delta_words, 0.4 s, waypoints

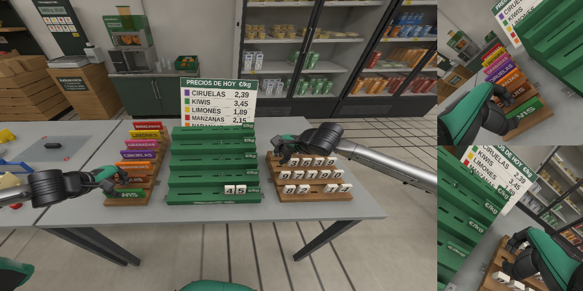R 228 411 387, -2 100 7, 1 -7 100, 21, tips 14 29 124, 23 65 125, 6 65 125, -10 40 66, -22 39 59. L -346 460 293, 1 100 7, 3 7 -100, 27, tips 15 -26 125, 24 -68 125, 6 -68 125, -10 -40 66, -22 -40 60. Base. Head 6 38. Camera 544, 0 67 75, 100 1 0

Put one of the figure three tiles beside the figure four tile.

R right 67 down 16 away 29 tipaway 0 open 1t500501500i500500500m500500500r500500500l500500499 L right 0 open 1t500500500i500500500m500500500r500500500l500500499
